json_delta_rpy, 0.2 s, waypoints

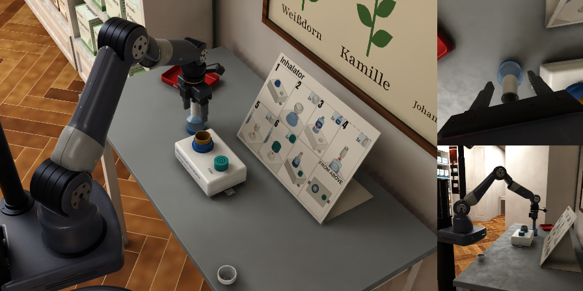R 508 325 73, 1 0 -100, 31 -95 0, 76. Camera 53 -981 1217, 28 68 -68, 93 -38 0

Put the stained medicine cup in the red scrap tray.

{"arm": {"position": {"x": 0.4, "y": 0.0, "z": 40.1}, "rotation": {"roll": 0.0, "pitch": 0.1, "yaw": 0.0}}}
